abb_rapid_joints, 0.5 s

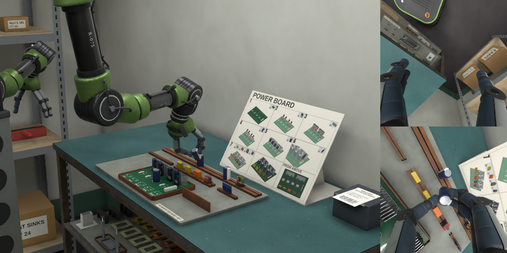R joints 2 3 90 19 -97 29, 550 -205 96, 52 -4 -85, 70 -55 45, 14, tips 0 -16 144, 12 16 146, -12 16 147. L joints 25 -13 120 -41 -100 -105, 324 412 175, 0 0 -100, -35 94 0, 126, tips 0 75 145, 12 -74 147, -12 -74 147. Torso joints 786. Base. Camera -685 -1256 654, 73 63 -28, 65 -76 0
T_ROB_R: MoveAbsJ [2.0,3.2,90.4,18.9,-96.9,28.8], vmax, fine, tool0;
T_ROB_R: g_MoveTo 14.5;
T_ROB_R: Set_thumb [0.0,-15.9,144.4];
T_ROB_R: Set_index [11.5,15.8,146.2];
T_ROB_R: Set_middle [-11.5,15.6,146.5];
T_ROB_L: MoveAbsJ [25.0,-12.6,119.8,-40.6,-100.0,-104.7], vmax, fine, tool0;
T_ROB_L: g_MoveTo 126.1;
T_ROB_L: Set_thumb [0.0,75.2,145.4];
T_ROB_L: Set_index [11.5,-74.1,146.5];
T_ROB_L: Set_middle [-11.5,-74.1,146.5];
Set_torso [786.0];
Set_base [0.0,0.0,0.0];

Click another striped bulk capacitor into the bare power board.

T_ROB_R: MoveAbsJ [-4.4,-7.7,104.2,-0.3,-96.5,-7.7], vmax, fine, tool0;
T_ROB_R: g_MoveTo 0.1;
T_ROB_R: Set_thumb [0.0,4.0,135.5];
T_ROB_R: Set_index [11.5,-1.0,139.2];
T_ROB_R: Set_middle [-11.5,-2.2,139.4];
T_ROB_L: MoveAbsJ [25.0,-12.5,119.7,-40.6,-100.0,-104.6], vmax, fine, tool0;
